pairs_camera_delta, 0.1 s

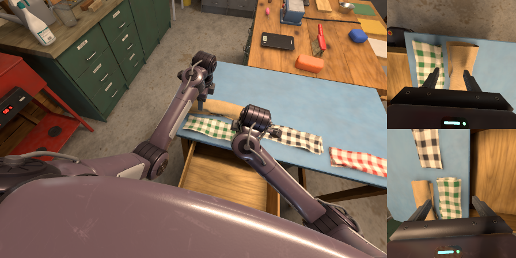R 184 15 630, 9 20 98, -26 95 -17, 102. L 41 -122 714, 2 47 88, 27 -85 45, 59. Base. Camera 1516, 0 -51 -86

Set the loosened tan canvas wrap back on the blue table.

R: position x=+1 y=-32 z=+17 rotation rx=-4.0 ry=-1.1 rz=+0.6 grip=+3 | L: position x=+6 y=-7 z=+3 rotation rx=-0.4 ry=-0.4 rz=+0.3 grip=+13 | base forward=+0 left=+0 turn_left=+0.0
